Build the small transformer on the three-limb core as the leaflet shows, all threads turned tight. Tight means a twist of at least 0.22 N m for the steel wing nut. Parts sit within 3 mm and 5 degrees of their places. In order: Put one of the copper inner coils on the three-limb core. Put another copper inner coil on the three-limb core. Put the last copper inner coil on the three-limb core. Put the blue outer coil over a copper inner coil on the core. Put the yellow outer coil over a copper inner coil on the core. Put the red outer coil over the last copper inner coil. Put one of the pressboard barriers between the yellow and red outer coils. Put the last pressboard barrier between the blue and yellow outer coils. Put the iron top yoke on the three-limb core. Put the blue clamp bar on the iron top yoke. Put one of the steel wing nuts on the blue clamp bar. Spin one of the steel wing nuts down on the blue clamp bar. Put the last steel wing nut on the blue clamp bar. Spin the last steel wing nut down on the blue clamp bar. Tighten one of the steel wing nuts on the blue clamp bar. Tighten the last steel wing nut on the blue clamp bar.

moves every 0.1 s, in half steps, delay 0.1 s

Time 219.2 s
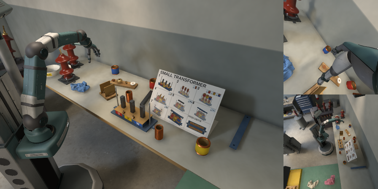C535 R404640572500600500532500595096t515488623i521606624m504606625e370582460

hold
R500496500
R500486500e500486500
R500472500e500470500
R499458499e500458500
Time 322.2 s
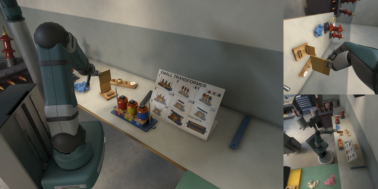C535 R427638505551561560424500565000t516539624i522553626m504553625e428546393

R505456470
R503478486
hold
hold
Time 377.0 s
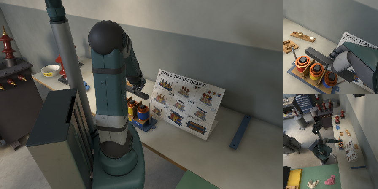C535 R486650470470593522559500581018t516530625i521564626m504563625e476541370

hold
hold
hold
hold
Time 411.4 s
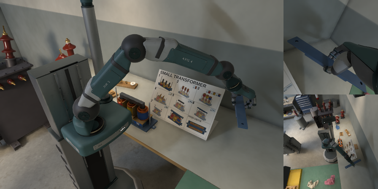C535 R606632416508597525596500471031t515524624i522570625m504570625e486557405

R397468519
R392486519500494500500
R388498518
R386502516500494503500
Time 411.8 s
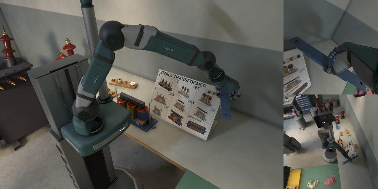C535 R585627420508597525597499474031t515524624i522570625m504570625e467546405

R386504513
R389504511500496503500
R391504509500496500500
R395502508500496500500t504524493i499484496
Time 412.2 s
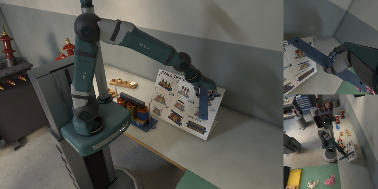C535 R565628422506597525597500477031t515524624i522570625m504570625e453542405

R415502506500496503500
R442500502
R472498502
R490496501
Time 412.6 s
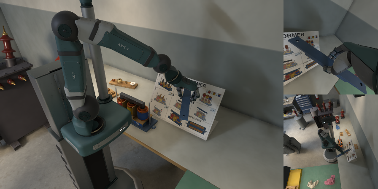C535 R547630423505597525598500479030t516524624i521570626m504569625e436540403

hold
hold
hold
B502500499
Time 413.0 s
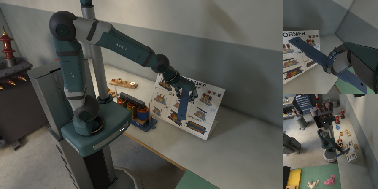C535 R546630423505597525598501479030t516524624i521570626m504569625e436540403

B510500497
B521500494
B532500491
B542500488
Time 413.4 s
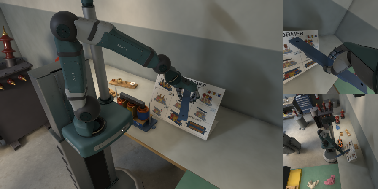C535 R549630420505597525598500478030t516524624i521570626m504569625e439540400

B551499486
B558499484
B563499483
B568499483
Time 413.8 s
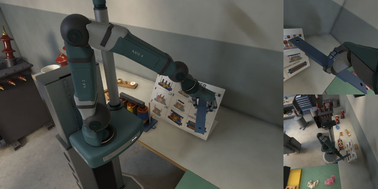C535 R564630401506597525597501474030t516524624i521570626m504569625e453540386

B570499481
B571499481
B569499481
B566499482
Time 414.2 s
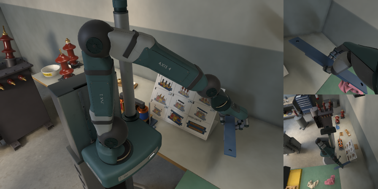C535 R584630374507597525595501469030t516524624i521570626m504569625e472540364

Rt502524493i499484495 B560499483
B553499485
B545499488
B536499491
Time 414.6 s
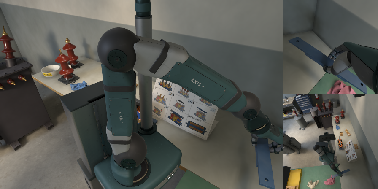C535 R601630346509597524593501464030t516524624i521570625m504569625e491540341

B526500494
R497494503499500499500 B515500497
B505500500
B498500506
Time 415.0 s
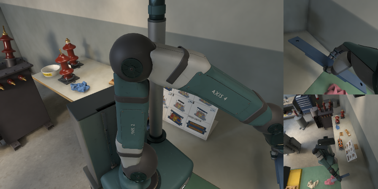C535 R607630336509597524593500463030t516524624i521569625m504569625e495540335

B495500514
B493500523
B492499531
B490499540
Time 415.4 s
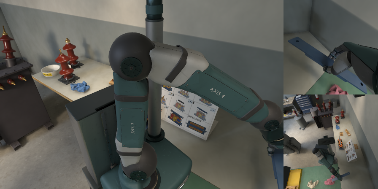C535 R606630342508597524594500466030t516524624i521569625m504569625e494540336

B488499546
R499494501 B485499552
R499494501500500500500 B484499559
R497494503 B482499565
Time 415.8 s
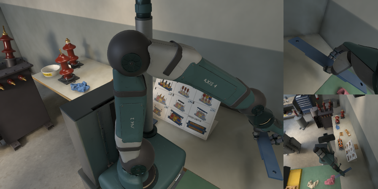C535 R602630365505597525598500481030t516524624i521569625m504569625e492540343

B481498570
B480498575
B479498579
B478498580
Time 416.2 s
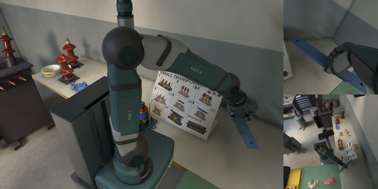C535 R592630391500597526600500499030t516524624i521569625m504569625e488540349

B477498583
B477498586
B477498587
B477498586
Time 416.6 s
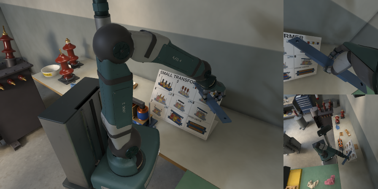C535 R568630426493597525596500526030t516524624i521569625m504569625e479540358

B477498585
B477498584
B478498582
B479498578
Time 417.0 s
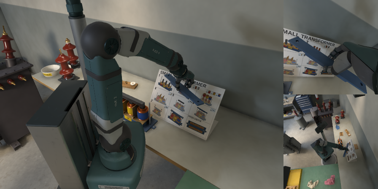C535 R543630448488597523588500547030t516524624i521569625m504569625e472540362

B480498574
B482498569
B483498564
Rt501524493 B484498559
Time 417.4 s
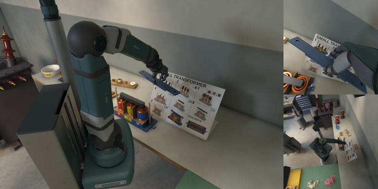C535 R514630465483597519576500565030t516524624i521569625m504569625e463540365

B486498552
B488498545
R501494499 B490499537
B492499530
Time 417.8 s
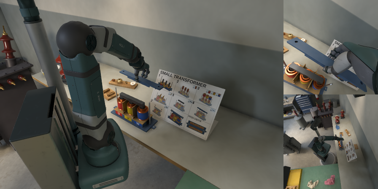C535 R489630473480597516564500577030t514524624i521569625m504569625e455540366

R501494499 B495499523
B497499515
Rt504524493 B499499508
hold
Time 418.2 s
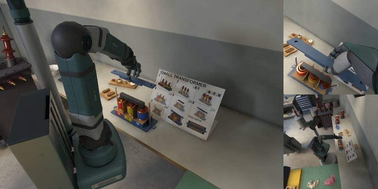C535 R482630474479597515560500580030t514524624i521569625m504569625e454540366

hold
hold
R499510499 B500500500
R496530501499500501500
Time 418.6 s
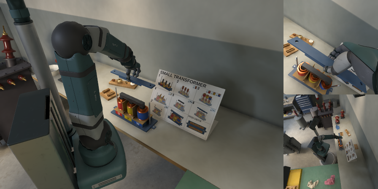C535 R481630475479597515560500580030t515524624i521569625m504569625e454540366

R494556505496500504500
R493576507496500504500
R491586505496500504500
R493582504496500504500
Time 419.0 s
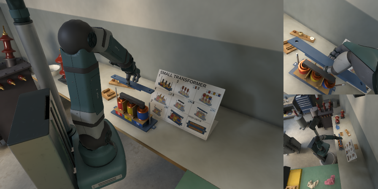C535 R480641475478597513560503580030t515524624i521569625m504569625e456541374

R494564503
R499544501
R500518497
R500502497
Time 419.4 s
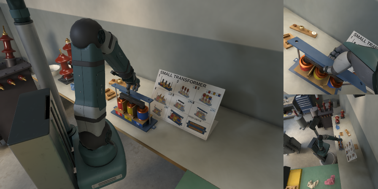C535 R479656476476596511560506580030t515524624i521569625m504569625e459543385

hold
hold
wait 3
R501496499501500499500
R501500499506498497500
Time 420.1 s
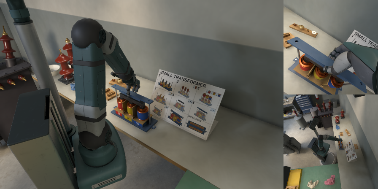C535 R479657476476596511560506580030t515524624i521569625m504569625e459543385

R500504497
R500506497503498497500
R500506500
R500504500
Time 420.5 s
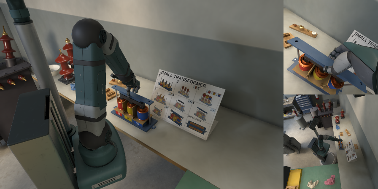C535 R479658476478597513559503581030t515524624i521569625m504569625e460543386

R500500500
hold
hold
R500500497
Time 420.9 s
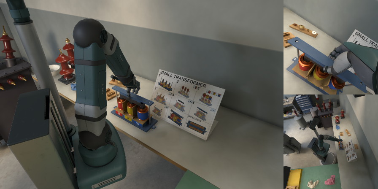C535 R479660476478597513559502581030t515524624i521569625m504569625e460543387

R500506497
R499510499
R500510500
R500508500t504524493
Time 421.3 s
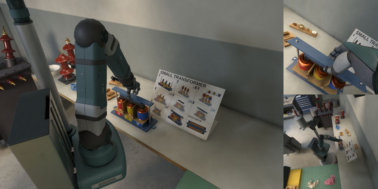C535 R479662476478597513559502581030t515524624i521569625m504569625e460544390

R501506499
R500502497
hold
R499496499
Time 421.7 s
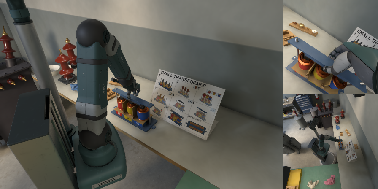C535 R479664476478597513559502581030t515524624i521569625m504569625e461544391

hold
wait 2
R500500500t502512497i500492498m500496498
Rt499500500i500499500m500499500
Rt500498500i500502500m500502500
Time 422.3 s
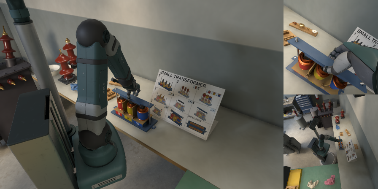C535 R479664476478597514559502581032t515522625i521569625m504569625e461544391

Rt500497500i500505500m500505500
Rt501491500i500511500m500511500
Rt500490499m500510500
Rt500493500i500506500
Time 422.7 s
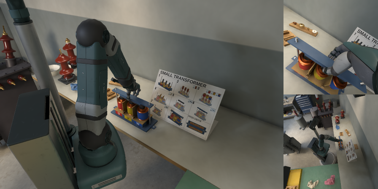C535 R479664476478597514559502581045t515517625i521577626m504576625e461544391

Rt500498500m500502500
hold
Rt500501500
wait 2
R500480500
R503456497
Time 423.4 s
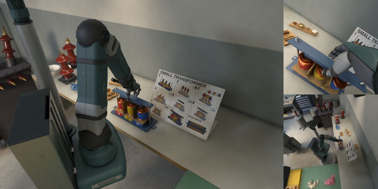C535 R479664476478597513559502581053t515513624i521580625m504581625e461544390

R523436489500504497500
R549432482502508496500t500494500i500506500m500506500
R576450473500512494500t500482500i500518500m500518500
R596470465497516491500
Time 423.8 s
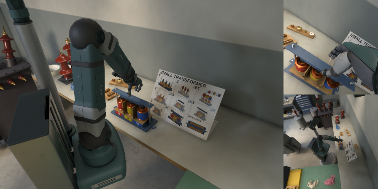C535 R484653474480597515561501579054t515512624i521581626m504581625e459542381

R609484458497518491500
R612490453499518490500
R609492444498518489500
R605492437496518490500
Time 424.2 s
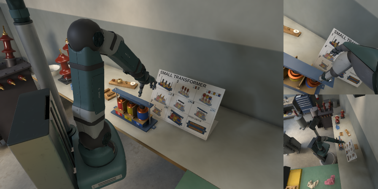C535 R507648465488598516571497570088t515495624i521598626m504598625e460541376

R601492430496518490500
R600492425496518490500
R595492420495518489500
R592492414493518490500
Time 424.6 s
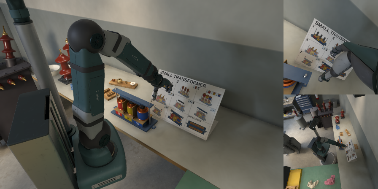C535 R524646454495599515578495562088t515495624i521598626m504598625e461541374

R585492409493518490500
R581492405493518490500
R575494399493518490500
R570494396492520491500
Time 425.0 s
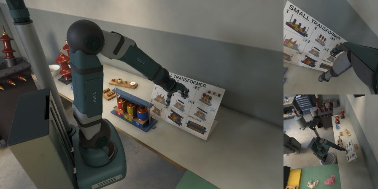C535 R543644434504599510586491550088t515495624i521598626m504598625e461541370

R564492393492520491500
R560492392490518493500
R553492387490518493500
R548492384490520493500
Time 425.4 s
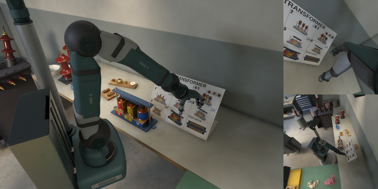C535 R556643413510599504591489539088t515495624i521598626m504598625e460540368

R541492382490520493500
R535492379489518494500
R528494378489518494500
R521492376490520495500
